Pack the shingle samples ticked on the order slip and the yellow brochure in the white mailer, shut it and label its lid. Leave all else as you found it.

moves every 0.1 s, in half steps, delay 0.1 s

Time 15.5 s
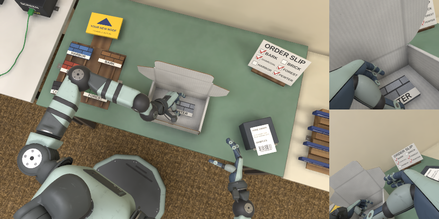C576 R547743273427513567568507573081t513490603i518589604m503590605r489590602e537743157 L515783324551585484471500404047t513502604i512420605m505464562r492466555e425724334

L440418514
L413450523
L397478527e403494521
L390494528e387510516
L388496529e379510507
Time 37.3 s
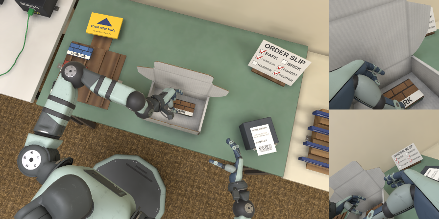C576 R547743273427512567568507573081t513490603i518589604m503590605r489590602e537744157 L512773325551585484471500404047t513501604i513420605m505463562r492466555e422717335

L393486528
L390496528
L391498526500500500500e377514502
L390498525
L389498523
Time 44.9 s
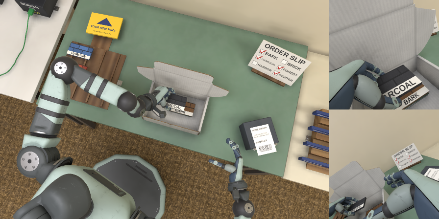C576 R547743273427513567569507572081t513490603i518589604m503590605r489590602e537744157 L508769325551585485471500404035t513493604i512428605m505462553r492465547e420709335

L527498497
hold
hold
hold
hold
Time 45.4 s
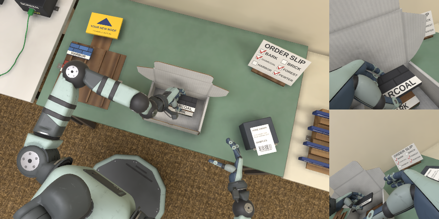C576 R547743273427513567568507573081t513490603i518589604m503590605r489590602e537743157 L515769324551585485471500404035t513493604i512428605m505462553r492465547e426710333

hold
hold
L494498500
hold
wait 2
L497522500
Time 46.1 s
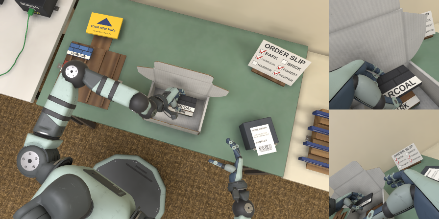C576 R547743273427513567568507573081t513490603i518589604m503590605r489590602e537743157 L515769324551585485471500404035t513493604i512428605m505462553r492465547e426710333

L497550500
L497574500
L499580501
L499568499
L497548500
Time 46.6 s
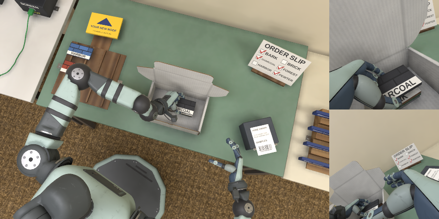C576 R547743274427513567569507572081t513490603i518589604m503590605r489590602e537743157 L515783324551585485471500404035t513493604i512428605m505462553r492465547e427718333

L499522499
L497508500
hold
hold
R501500513497500494500 Lt501486499i501514499r500499500
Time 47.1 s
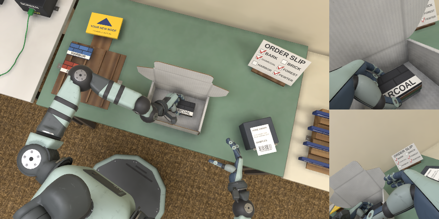C576 R547743273427513567568507573081t513490603i518589604m503590605r489590602e537743157 L515790324551585485471500404035t513493604i512428605m505462553r492465547e427721333

R506500527492500488500 L497494497t500495500i500505500
R511500542487500482500 L497476500t500501500i500499500r500501500e500492503
R513500553484500477500 L497450500r500501500e496482501
R514500560484500474500 L490422501t500501500i500499500
R516500562483500472500 L480408502
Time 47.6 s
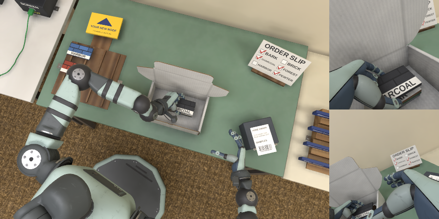C576 R549744281429526566569505572081t513490603i518589604m503590605r489590602e545733163 L515785324551585485471500404038t512495604i512426605m505462553r492465547e426720334

R514502557481500474500 L450422511t500503500i500497500
R513502553484500477500 L420448519t500506500i500494500m500501503r500501503
R508502544488502481500 L400474527m500501506r500501505
R504500531491502487500 L393488528m500502506e389502518
R502498514 L391494526m500500505r500500505e379510510
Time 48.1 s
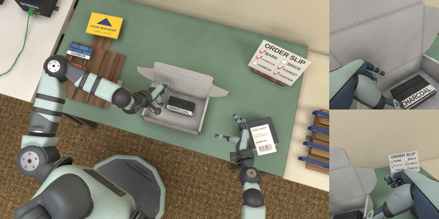C576 R554745296437550560570501572081t513490603i518589604m503590605r489590602e554710179 L501769328551585485471500404045t512500604i512421605m505463556r492466550e412709337

L394496527m500500504e380516502
R499498499501500499500 L397496529r500500503
L397496535
L400498548
L408500560
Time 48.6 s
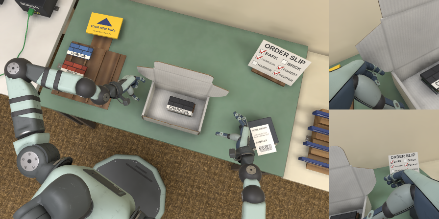C576 R554746298439553559570500572081t513490603i518589604m503590605r489590602e555708182 L474768337551585485471500404047t512501604i512420605m505464562r492466555e379713336

L419502572501498501500
L429502579
L440502588501498501500
L446502595500498500500
L455502599500498500500
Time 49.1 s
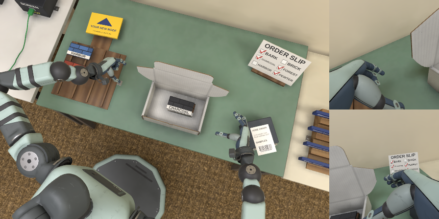C576 R554746298439553559570500572081t513490603i518589604m503590605r489590602e555708182 L454768356550585486473500404047t512501604i512420605m505464562r492466555e356717326

L457502599
L459500600501498501500e512506510
L460500599501496501500e518506514
L462500597
L462500600
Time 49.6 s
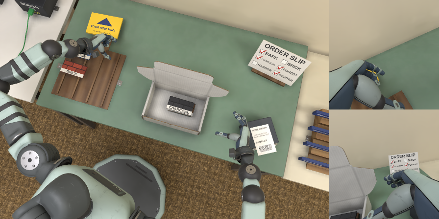C576 R554746298439553559570500572081t513490603i518589604m503590605r489590602e555708182 L442770385549586487475500403047t512501604i512420605m505464562r492466555e355719326

L462500600501498501500
L460500599501496501500
L462500597
L464502590
L469502572501498501500
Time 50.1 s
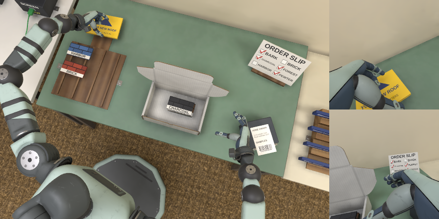C576 R554746298439553559570500572081t513490603i518589604m503590605r489590602e555708182 L433770412549586487476500403047t512501604i512420605m505464562r492466555e367718332

L476500554
R499498496 L487496528
hold
hold
hold
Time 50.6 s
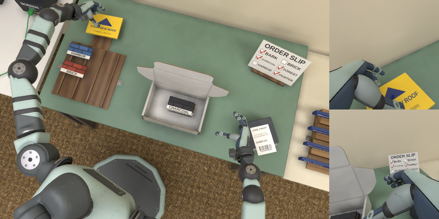C576 R554746298439553559570500572081t513490603i518589604m503590605r489590602e555708181 L429771421548587488476500403047t512501604i512420605m505464562r492466555e379718337

L499498499500498500500
hold
hold
R499498496
L499498496
hold
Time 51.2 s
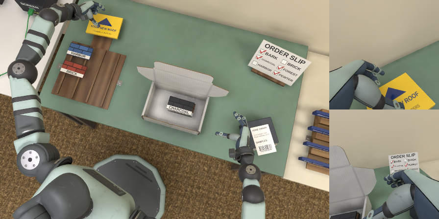C576 R554745298439553559570500572081t513490603i518589604m503590605r489590602e555708181 L429771422549587488477500403047t512501604i512420605m505464562r492466555e379718337

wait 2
Lt500501500i501498500m500500501
Lt500508499i502490497m499496511r500500505
Lt501518495i503480492m498479529r498492525
Lt500524488i504476487m498445532r497460541
Lt499521487i504480487m499433517r494432530
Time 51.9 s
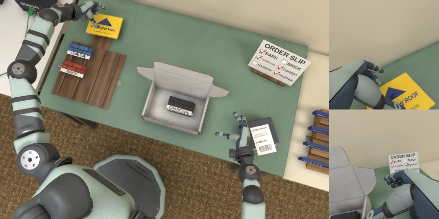C576 R554745298439553559570500572081t513490603i518589604m503590605r489590602e554708181 L429771421549587488477500403061t512509603i514411602m504460575r492466563e379718337

Lt499513490i503488492m500449502r496434508
Lt500506495i501494496r502462494
Lt501503497m500489496r503485493
Lr503492495
L500508497t500497502i500504503m500501502r501499501
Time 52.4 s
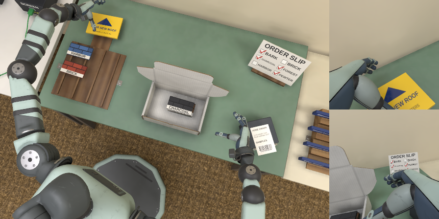C576 R554745298439553559570500572081t513490603i518589604m503590605r489590602e554708181 L429771421549587488477500403081t512530591i518390590m503394593r488396592e379718337

L499524499t500498501i500502501m500502501
L500542500t500495503i500504502m500503501
L499554501t500499501i500502502m500502501
L499558501i500500501m500501501
L499552499t500496503i500502501m500502501
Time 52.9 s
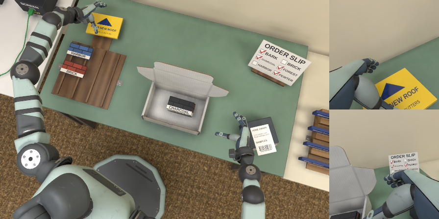C576 R554745298439553559570500572081t513490603i518589604m503590605r489590602e554708181 L429778422549587488477500403081t513527592i517394592m503393594r490394592e380721337

L499542499t500499501i500501501m500501501
L500534497t500498502i500503502
L500522497t500501499i500499500
L500510497i501500500
Lt500501499
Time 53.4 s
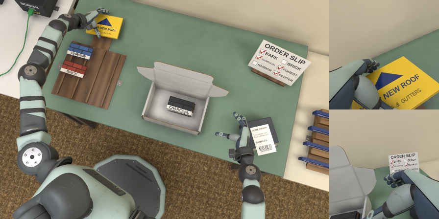C576 R554745298439553559570500572081t513490603i518589604m503590605r489590602e554708181 L429789422549587488477500403081t513526594i517396594m503394595r490394592e382727337

hold
L497498497
hold
hold
L499498496
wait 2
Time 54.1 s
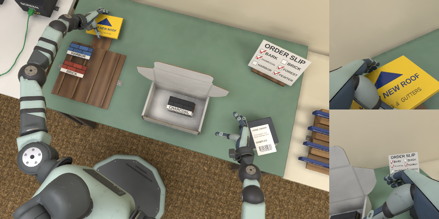C576 R554745298439553559570500572081t513490603i518589604m503590605r489590602e554708181 L429790422549587488477500403081t513526593i518395594m503394595r490394592e382728337

hold
Lt500498502i500503503m500503503r500505503
Lt500495504i500507505m500507505r500509506
Lt500491506i500510507m500510507r500511507
Lt500490506i500507504m500506504r500506504
Lt500496503i500506503m500505503r500500499
Lt499502498i499503501m500501500r500502501
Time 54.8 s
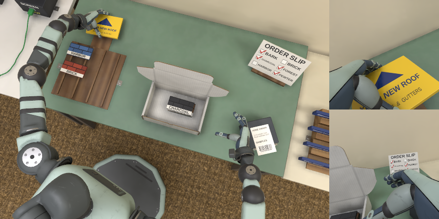C576 R554745298439553559570500572081t513490603i518589604m503590605r489590602e554708181 L429789422549587489477500403081t513521598i518403600m503403601r490402598e382727337

Lt499498500i499506502m500503500
Lt500491503i499508503m500504500r500502501
L499486496t500487505i500508503m500504501r500503501
L499464496t500487505i500509504m500506502
L502436490t500487504i500511504m500507502
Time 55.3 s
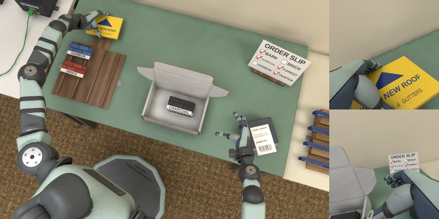C576 R554745298439553559570500572081t513490603i518589604m503590605r489590602e554708181 L429789422549587488477500403081t513520598i518405601m503405602r490403598e382727337

L504416478t499488504m500507502e466464493
L506424451e437472482
L511450420500502500500t498489504e419488468
L516474399500504500500
L519486390
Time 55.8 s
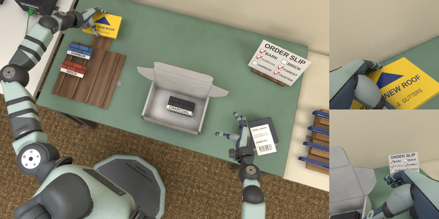C576 R554746298439553559570500572081t513490603i518589604m503590605r489590602e554708181 L430773413548587489477500403081t513519599i518405601m503405602r490403598e368720333

L522490388
L522492388
L523492389500504500500
L525492391
L529490392497504500500
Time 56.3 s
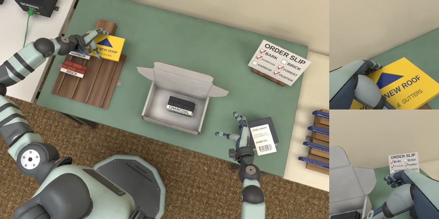C576 R554745298439553559570500572081t513490603i518589604m503590605r489590602e555708181 L435771385548587488476501403081t513519599i518406601m503406603r490404598e351720323

L533490394497504500500
L538490397500504500500
L543490396500504500500
L550490400i500509504m501506502r499502501
L559490408499504501500
